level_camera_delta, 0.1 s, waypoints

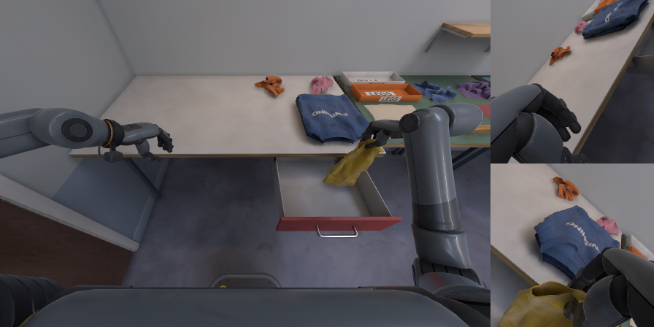R 434 427 417, 0 100 2, -8 -2 100, 0, tips 16 45 120, 24 57 125, 6 56 124, -13 51 121. L -260 388 350, 6 99 10, -50 11 -86, 26, tips 17 -25 123, 25 -68 125, 6 -68 124, -14 -68 121. Base. Head 0 52. Camera 1359, 0 78 62, 100 0 0

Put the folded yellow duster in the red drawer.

R499508490502502500500t505526485i498478489m500491496r500501500 L501500500500501500499t500500501i500501500m500499499r500500500 B500500500 E501500
